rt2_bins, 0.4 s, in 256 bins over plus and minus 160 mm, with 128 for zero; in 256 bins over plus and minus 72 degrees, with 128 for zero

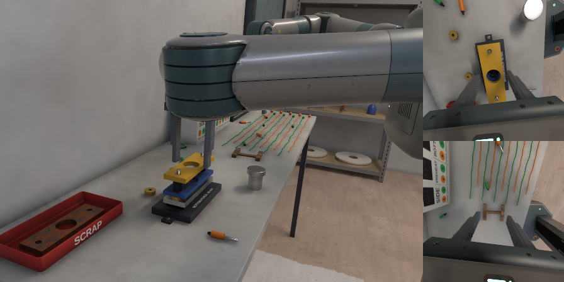R 483 -373 967, 0 0 -100, -99 16 0, 72. L 582 55 911, 0 0 -100, -99 16 0, 72. Base. Camera 381 786 1194, 20 -94 -29, -97 -22 6

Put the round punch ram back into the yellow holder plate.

0 128 128 128 128 128 128 112 84 90 148 128 128 128 112 128 128 128
